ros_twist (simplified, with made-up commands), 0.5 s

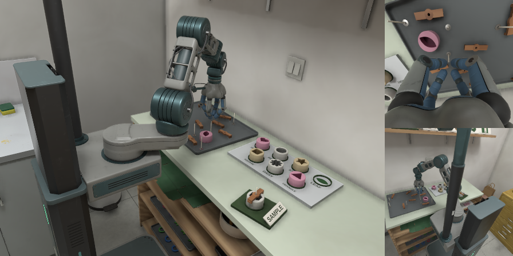R 550 134 105, 0 1 -100, 87 50 0, 19, tips 0 -19 158, 19 0 158, 0 20 158, -19 0 158. Base. Camera -273 -868 713, 51 72 -47, 82 -57 3

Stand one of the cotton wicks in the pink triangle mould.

twist: {linear: {x: -0.002, y: -0.001, z: -0.062}, angular: {x: 0.00, y: 0.00, z: 0.00}}
gripper: {position: 0.013}
thumb: {thumb_x: 0.000, thumb_y: 0.010, thumb_z: 0.000}
index: {index_x: -0.010, index_y: 0.000, index_z: 0.000}
middle: {middle_x: 0.000, middle_y: -0.010, middle_z: 0.000}
ring: {ring_x: 0.011, ring_y: 0.000, ring_z: 0.000}
cmd_vel: {linear: {x: 0.000, y: 0.000}, angular: {z: 0.000}}
